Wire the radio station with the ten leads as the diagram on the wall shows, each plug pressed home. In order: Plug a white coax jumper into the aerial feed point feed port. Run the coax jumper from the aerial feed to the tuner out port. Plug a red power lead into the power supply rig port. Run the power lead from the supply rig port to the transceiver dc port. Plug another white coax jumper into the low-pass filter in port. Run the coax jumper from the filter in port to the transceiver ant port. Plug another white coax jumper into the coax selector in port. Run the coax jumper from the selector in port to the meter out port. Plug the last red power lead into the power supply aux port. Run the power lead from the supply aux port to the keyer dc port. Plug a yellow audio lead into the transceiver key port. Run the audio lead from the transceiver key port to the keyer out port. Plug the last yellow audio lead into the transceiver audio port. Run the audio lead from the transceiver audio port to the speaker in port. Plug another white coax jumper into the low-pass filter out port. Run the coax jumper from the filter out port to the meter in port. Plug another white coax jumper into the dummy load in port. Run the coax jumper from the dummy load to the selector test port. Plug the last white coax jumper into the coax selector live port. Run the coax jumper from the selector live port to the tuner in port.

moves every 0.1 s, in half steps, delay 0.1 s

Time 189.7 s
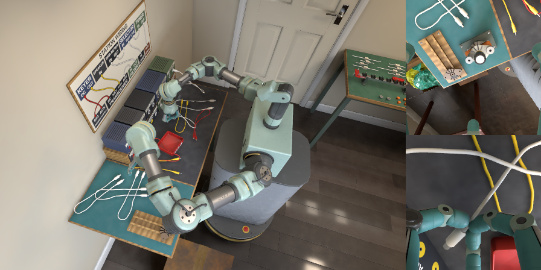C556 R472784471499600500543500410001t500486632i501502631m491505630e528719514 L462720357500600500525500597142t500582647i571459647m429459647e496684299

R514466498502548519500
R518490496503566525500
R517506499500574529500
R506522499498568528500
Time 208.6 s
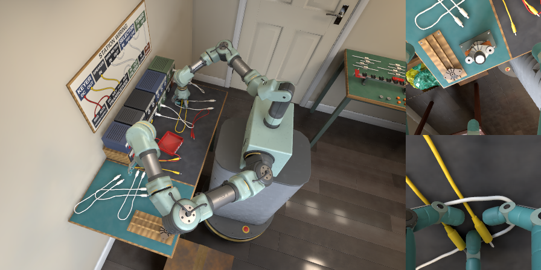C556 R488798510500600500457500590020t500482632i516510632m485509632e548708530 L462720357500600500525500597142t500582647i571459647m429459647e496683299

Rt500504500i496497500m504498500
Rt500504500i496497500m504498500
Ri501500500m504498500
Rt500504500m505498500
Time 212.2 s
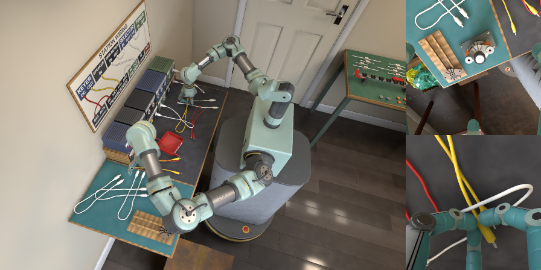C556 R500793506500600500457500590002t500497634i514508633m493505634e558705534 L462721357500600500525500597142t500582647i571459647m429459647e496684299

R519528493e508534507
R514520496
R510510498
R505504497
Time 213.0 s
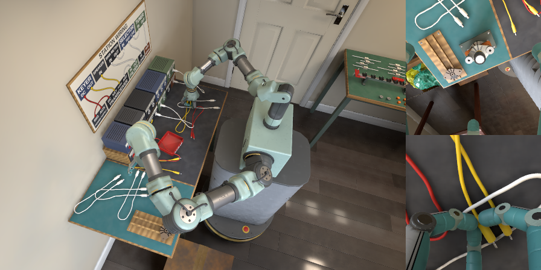C556 R502797505500600500457500590002t500497634i514507632m493505635e559710536 L462720357500600500525500597142t500582647i571459647m429459647e496684299

Rt500504496i495497497m508494494
Rt500490500i503502500m496501498
Rt500478502i513508503m482509501
Rt500475503i516510504m477513502
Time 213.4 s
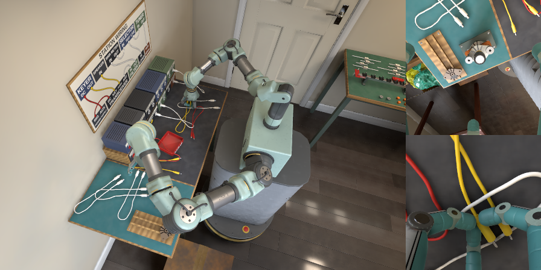C556 R502797505500600500457500590014t500487634i517509633m488507634e559710536 L462720357500600500525500597142t500582647i571459647m429459647e496684299

Rt500478502i514509503
Rt500486501i509506502
Rt500493500i507505501
Rt500498500
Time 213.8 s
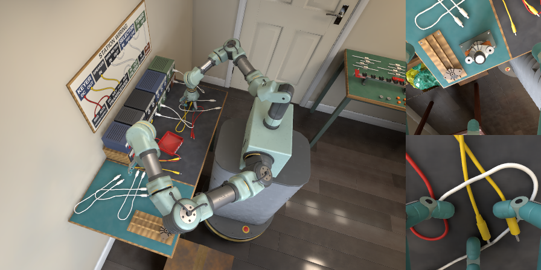C556 R502797505500600500457500590055t500465636i532518636m470518636e559710536 L462720357500600500525500597142t500582647i571459647m429459647e496684299

hold
hold
Ri500501501
hold
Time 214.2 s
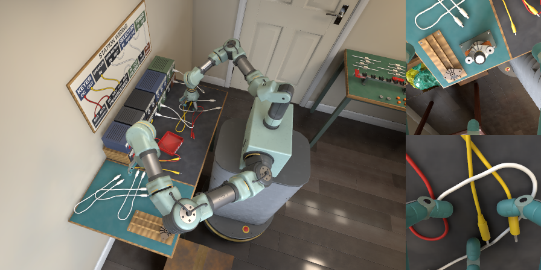C556 R502797505500600500457500590056t500465636i533519636m469518636e559710536 L462720357500600500525500597142t500582647i571459647m429459647e496684299

Ri499500501
hold
Ri498499500
hold
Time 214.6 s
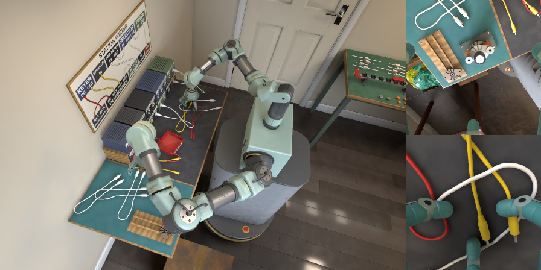C556 R502797505500600500457500590055t500465636i531518637m469518636e559710536 L462720357500600500525500597142t500582647i571459647m429459647e496684299

R502492499
R502480499
R502466499i499500500
R502452499
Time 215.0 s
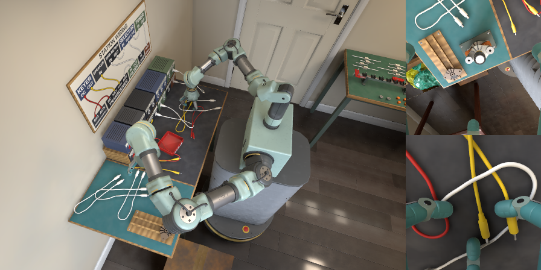C556 R502793505500600500457500590054t500465636i530518637m469518636e560708536 L462720357500600500525500597142t500582647i571459647m429459647e496684299

R502440499
R502430499
R502418499
R502406499
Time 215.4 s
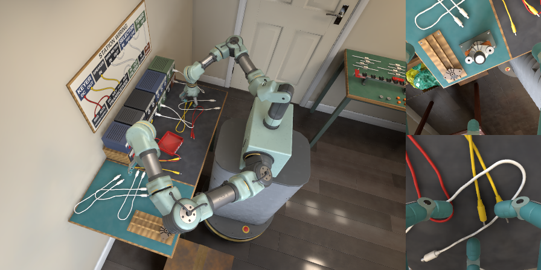C556 R502781505500600500457500590054t500465636i530518637m469518636e562703536 L462720357500600500525500597142t500582647i571459647m429459647e496684299

R502396499
R502394499
R502406499
R502428499
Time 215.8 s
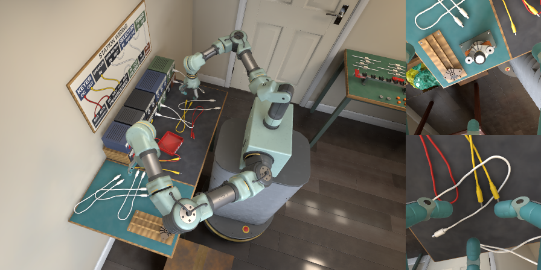C556 R502766505500600500457500590054t500465636i530518637m469518636e565695535 L462720357500600500525500597142t500582647i571459647m429459647e496684299

R502454499
hold
hold
hold
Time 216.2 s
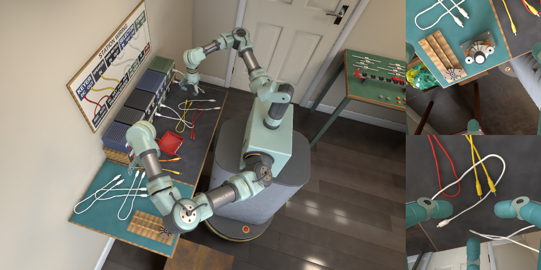C556 R502761505500600500457500590054t500465636i530518637m469518636e566692535 L462720357500600500525500597142t500582647i571459647m429459647e496684299

hold
R516502497501502502500t500508496i493496496m508496496
R533508495t500512496i490494496m511494496
R563518492500504500500t500510497i491494497m510494497
R587526492500506500500i494496499
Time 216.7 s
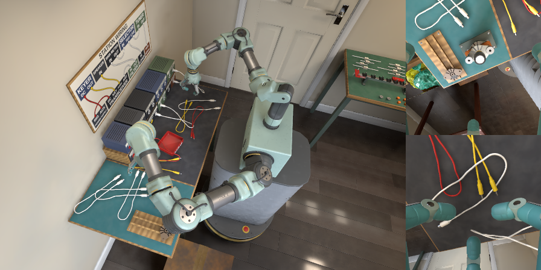C556 R505762505500600500458500591037t500474633i523514633m477514633e569693536 L462720357500600500525500597142t500582647i571459647m429459647e496684299

R608534491500506500500t500502500i495497499m504497500
R618538488500506500500t500502500
R620540488500506500500t500504499i499499499m501499499e591556524
R611536487500506500500t500505498i497498497m503498497e589562520
